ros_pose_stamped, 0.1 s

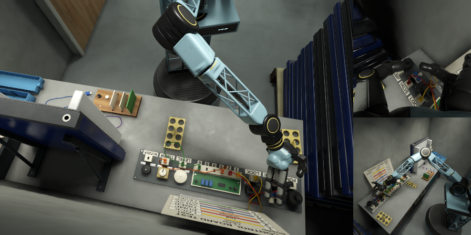R 987 246 248, 74 42 -52, 51 -86 3, 33, tips 0 -30 158, 30 125 156, 0 27 160, -30 125 157. Base. Camera 993 -209 1140, -36 3 -93, 15 99 -3
pose: {position: {x: 0.9868, y: 0.2465, z: 0.2484}, orientation: {x: -0.839, y: -0.235, z: -0.475, w: 0.118}}
gripper: {position: 0.0334}
thumb: {thumb_x: 0.0000, thumb_y: -0.0297, thumb_z: 0.1580}
index: {index_x: 0.0303, index_y: 0.1249, index_z: 0.1565}
middle: {middle_x: 0.0000, middle_y: 0.0270, middle_z: 0.1599}
ring: {ring_x: -0.0303, ring_y: 0.1249, ring_z: 0.1565}
base: {forward: 0.0000, left: 0.0000, turn_left: 0.000}

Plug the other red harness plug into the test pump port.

pose: {position: {x: 0.9816, y: 0.2580, z: 0.2364}, orientation: {x: -0.866, y: -0.103, z: -0.487, w: 0.055}}
gripper: {position: 0.0332}
thumb: {thumb_x: 0.0000, thumb_y: -0.0302, thumb_z: 0.1577}
index: {index_x: 0.0303, index_y: 0.1250, index_z: 0.1564}
middle: {middle_x: 0.0000, middle_y: 0.0270, middle_z: 0.1598}
ring: {ring_x: -0.0303, ring_y: 0.1249, ring_z: 0.1567}
